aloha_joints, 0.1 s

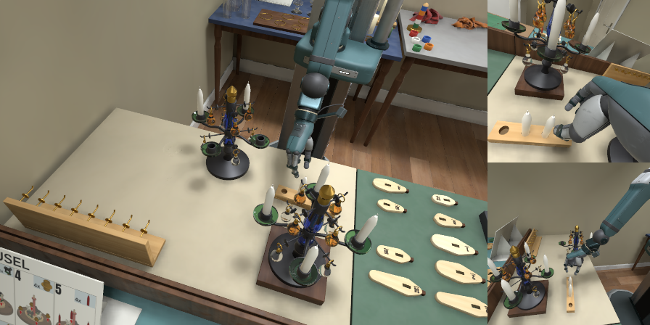R joints -9 35 114 -11 31, 627 121 137, 10 33 -94, 96 -27 0, 20, tips 15 22 125, 15 71 126, 7 43 74. Torso joints 651. Base. Camera 1245 190 785, -63 -26 -73, -45 89 8
[-0.157, 0.608, 1.994, -0.188, 0.549, 0.20, 0.015, 0.022, 0.125, 0.015, 0.071, 0.126, 0.007, 0.043, 0.074, 0.651, 0.000, 0.000, 0.000]

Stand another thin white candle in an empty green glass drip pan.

[-0.163, 0.632, 1.987, -0.205, 0.547, 0.21, 0.015, 0.022, 0.125, 0.015, 0.071, 0.126, 0.006, 0.043, 0.074, 0.651, 0.000, 0.000, 0.000]
